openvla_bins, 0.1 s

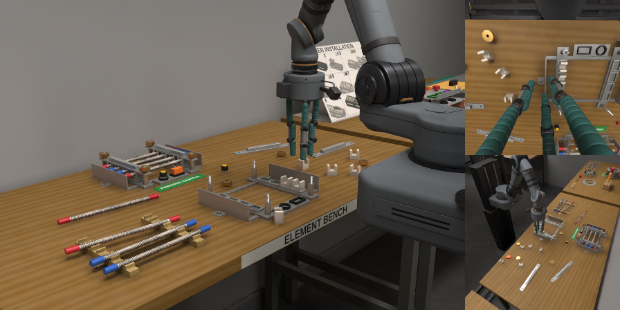R 176 -9 1394, 1 96 29, -2 29 -96, 35. Base. Camera 487, -1 -96 -29

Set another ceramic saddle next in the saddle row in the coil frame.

144 123 141 129 108 122 70 128 128 128
